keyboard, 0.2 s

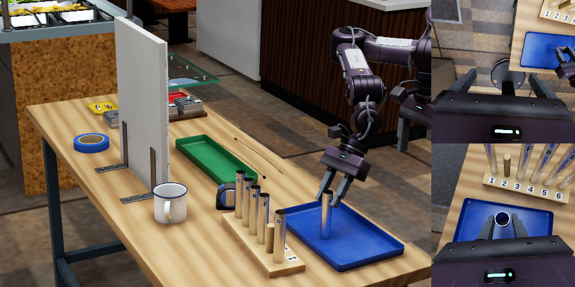R 274 773 1536, -44 81 -38, -66 0 75, 35. L 421 568 1328, 0 100 0, -45 0 89, 110. Camera 1682, 0 38 93, 100 -1 0

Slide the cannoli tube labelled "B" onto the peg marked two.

R> r21
